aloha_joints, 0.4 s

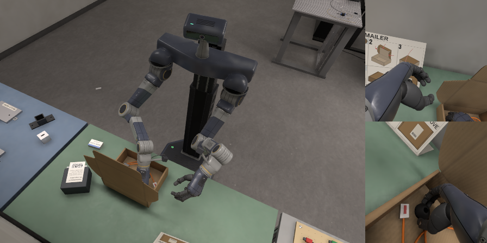R joints 17 53 -68 75 30 -64 30, 594 -18 19, 0 0 -100, 94 34 0, 33, tips 15 20 124, 24 69 125, 6 68 125, -10 43 56, -22 42 51. L joints -11 51 31 93 14 -93 25, 627 160 260, 26 -72 -64, -94 -34 0, 27, tips 15 -26 124, 24 -68 125, 6 -68 125, -10 -40 66, -22 -39 59. Torso joints 593. Base. Camera 1011 306 1174, -61 -23 -76, -43 90 7
[-0.199, 0.895, 0.538, 1.616, 0.246, -1.617, 0.434, 0.29, 0.015, -0.026, 0.124, 0.024, -0.068, 0.125, 0.006, -0.068, 0.125, -0.010, -0.040, 0.066, -0.022, -0.039, 0.059, 0.302, 0.919, -1.183, 1.304, 0.529, -1.126, 0.522, 0.35, 0.015, 0.020, 0.124, 0.024, 0.069, 0.125, 0.006, 0.068, 0.125, -0.010, 0.043, 0.056, -0.022, 0.042, 0.051, 0.593, 0.000, 0.000, 0.000]

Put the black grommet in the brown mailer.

[-0.199, 0.895, 0.538, 1.616, 0.246, -1.616, 0.434, 0.29, 0.015, -0.026, 0.124, 0.023, -0.068, 0.125, 0.006, -0.068, 0.125, -0.010, -0.040, 0.067, -0.021, -0.039, 0.059, 0.302, 0.919, -1.183, 1.304, 0.529, -1.127, 0.522, 0.39, 0.015, 0.017, 0.124, 0.023, 0.071, 0.125, 0.006, 0.070, 0.125, -0.010, 0.043, 0.056, -0.021, 0.041, 0.051, 0.593, 0.000, 0.000, 0.000]
